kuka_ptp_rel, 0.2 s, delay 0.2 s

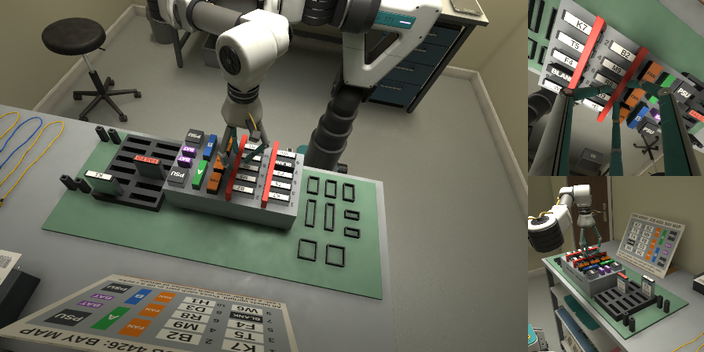R joints 91 73 -74 130 97 -101 149, 455 -324 976, 0 0 -100, -2 -100 0, 38, tips 0 -16 199, 27 15 204, -25 15 203. Torso joints 308. Base. Camera 870 -250 1538, -56 -1 -83, -16 98 10

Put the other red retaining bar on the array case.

PTP_REL {A1 5.36, A2 -1.15, A3 0.64, A4 -2.34, A5 4.54, A6 -3.86, A7 0.21}
GRIP(50.6)
SET_thumb({thumb_x 0.0, thumb_y -11.0, thumb_z 0.0})
SET_index({index_x 0.3, index_y 0.4, index_z -2.0})
SET_middle({middle_x -0.7, middle_y 0.6, middle_z -2.1})
